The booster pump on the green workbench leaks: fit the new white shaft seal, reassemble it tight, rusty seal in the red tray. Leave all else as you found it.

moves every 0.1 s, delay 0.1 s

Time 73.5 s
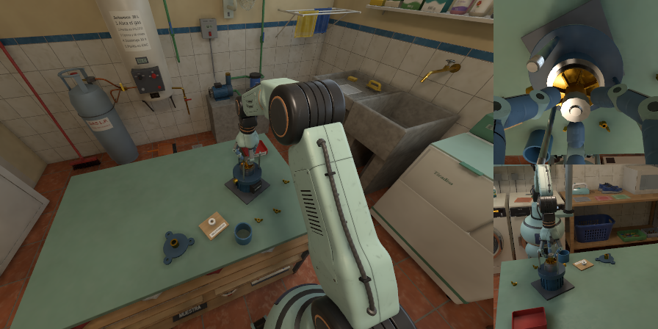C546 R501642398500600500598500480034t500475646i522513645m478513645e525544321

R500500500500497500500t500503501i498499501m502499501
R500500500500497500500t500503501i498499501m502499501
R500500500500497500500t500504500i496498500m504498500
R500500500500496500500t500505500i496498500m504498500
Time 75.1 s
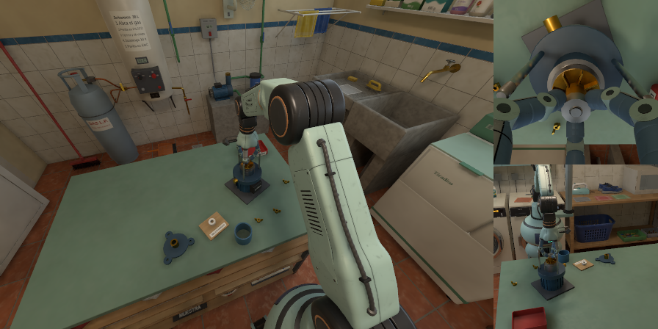C546 R501642398500600500507500600021t500481646i516509646m484509646e525543321

R500499500499441500500
R500499500499442500500
R500499501500441500500
R500499500500442501500
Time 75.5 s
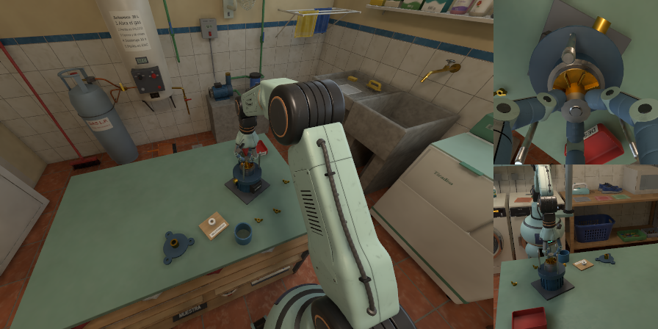C546 R501642398500600500428500570021t500481646i516509646m484509646e525544321

R500499500500441500500
R500499500500443500500
R500499500500443500500
R500499500500442500500
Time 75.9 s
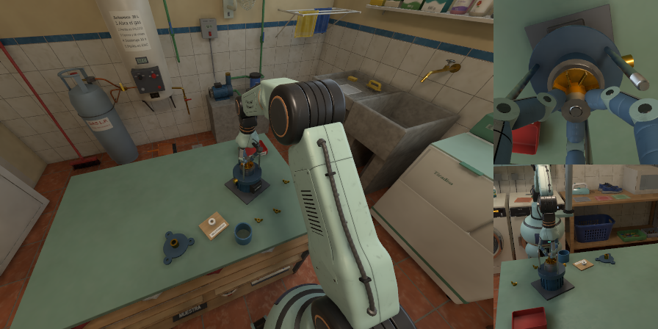C546 R502642398500600500401500489021t500481646i516509646m484509646e525543321

R500499500500442500500
R500499500500442500500
R500499500500441500500i485493493m516492492
R500499500500442500500
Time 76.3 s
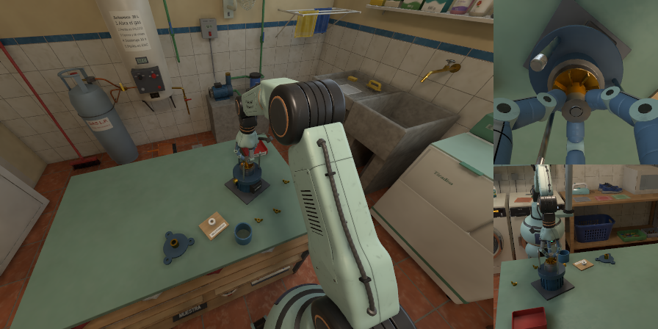C546 R502642398500600500445500417021t500481646i516509646m484509646e525543321

R500499500500446500500
R500499499500467500500
hold
Rt500510495i488493494m514493493
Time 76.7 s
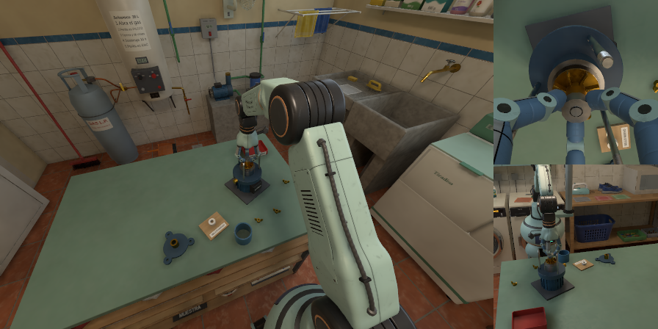C546 R501642398500600500504500400021t500481646i516510646m484509646e525543321

R500500499500500500500t500512495i487492493m516492492
Rt500512494i486491492m517492491
Rt500508497i491495496m511495495
R500499500t500503499i497499499m504498499
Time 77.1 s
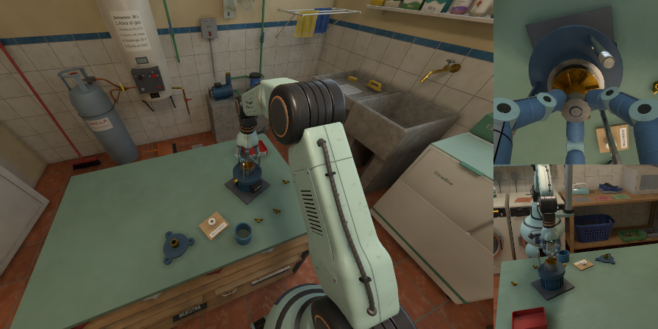C546 R501642398500600500504500400021t500481646i516509646m484509646e525543321

R500498500t500499500i501501500m499500500
R500498500t500497500i502502500m497502500
R500497500500504500500t500495500i504503500m496502500
R500497500500523500500t500494500i505503500m495503500
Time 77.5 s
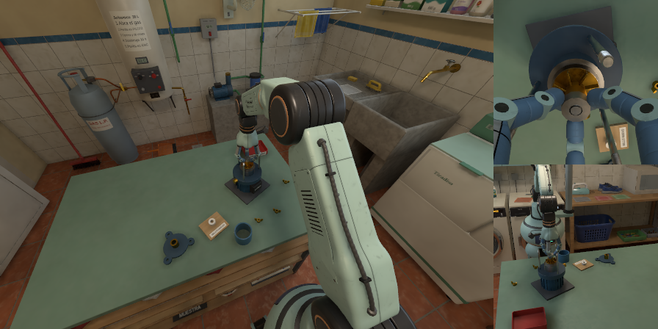C546 R501641398500600500504500400026t500478647i518511646m481510646e525543321

R500499500500545500500t500496500
R500500500500555500500m498502500
R500500500500556500500
R500500500500555500500
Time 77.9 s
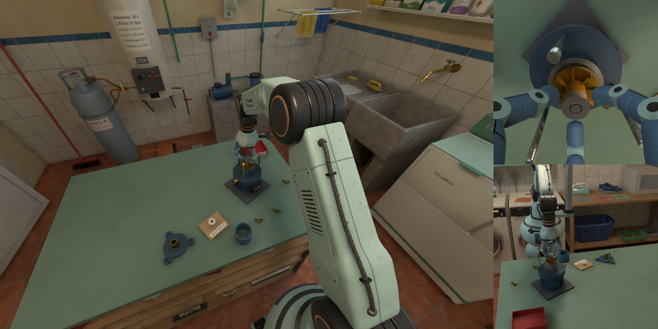C546 R501641398500600500442500419036t500474647i522513646m477513647e525543321

R500500500500556500500
R500500500500556500500
R500500500500557500500
R499501500500557500500
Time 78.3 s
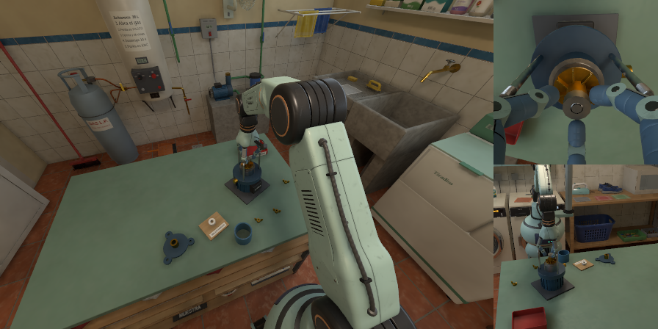C546 R501641398499600500401499489035t500474647i522512646m478513646e525543321

R499500500500556499500
R500499500500556500500
R500500500500555500500
R500500500500555500500
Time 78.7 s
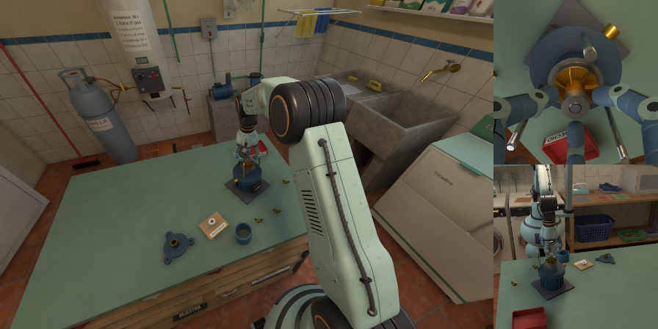C546 R501641398500600500427500568036t500474647i523513646m478513646e525543321

R500500500500555500500
R500500500500556500500
R500500500500556500500
R500500500500556500500
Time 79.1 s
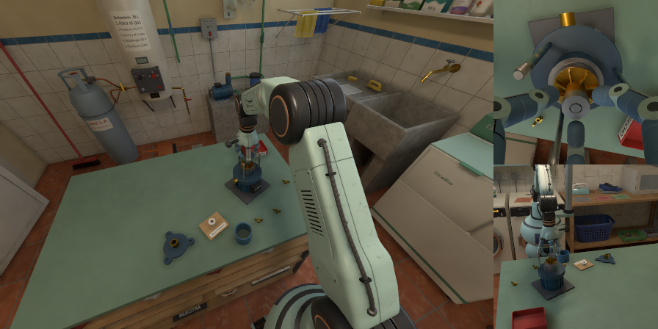C546 R501641398500600500501500600036t500474647i523513646m478513646e525543321

R500500500500557500500
R501501501500556500500
R500501501500556500500
R500500500500557500500
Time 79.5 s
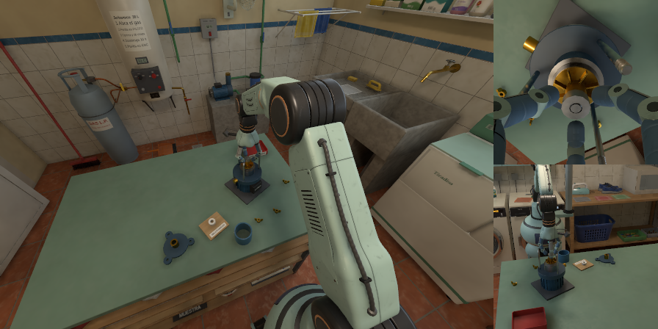C546 R501641398500600500576500565036t500474647i522513646m478513646e525543321

R500499500500557500500
R500500500500556499500
R500501500500555499500
R500503500500556500500
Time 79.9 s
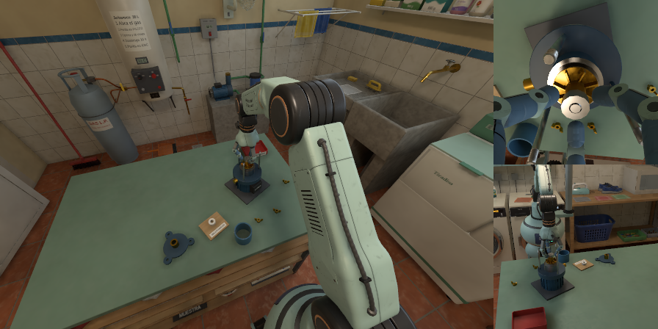C546 R501641398500600500599500486036t500474647i523513646m478513646e525543321

R500503500501552500500
R500502500500533500500
R500500500500512500500
R500501499
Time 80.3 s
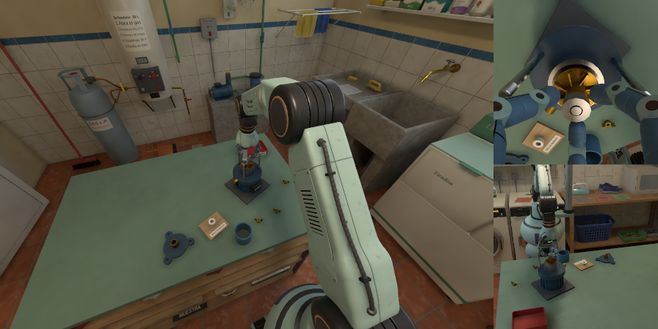C546 R501641398500600500574500433034t500475646i523510646m479514646e525544321

Ri500505501m497499500
Rt500504500i496501501m502496500
R500502499500499500500
R500502499500498500500t500505500i495499500m503497500
R500500500500497500500t500504500i495498500m503498500
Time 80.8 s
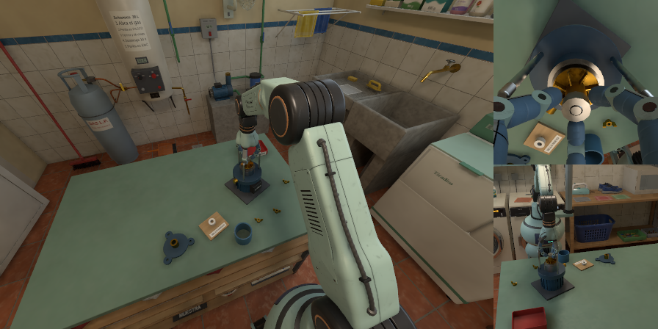C546 R501642398500600500574500433029t500477646i520511647m481511646e525544321

R500500500500496500500t500502500i495497500m504498500
R500500500500496500500t500499500i500500499
R500500500500496500500t500504498i495497497m504498498
R500500500500495500500t500509496i489493494m509495495
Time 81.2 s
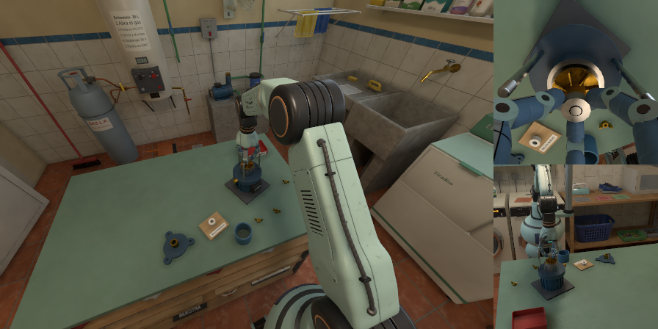C546 R501642398500600500577500437024t500479647i517510647m483509647e525544321

R500500500500490500500t500511496i488492494m511495494
R500500500500473500500
R500499500500455500500
R500499500500447500500i488492494m512496495
